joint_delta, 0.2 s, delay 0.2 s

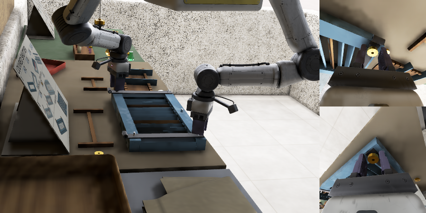R joints -31 22 -58 119 -16 -84 21, 15 -64 866, -1 0 -100, -64 77 1, 33. L joints 44 9 -81 68 47 -74 -33, 471 3 869, 0 0 -100, 100 -8 0, 33. Torso joints 557. Base. Camera -954 761 1412, 77 -53 -36, -53 -84 9

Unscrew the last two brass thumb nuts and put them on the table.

R404430615501452541741488 L538502431499547532163488
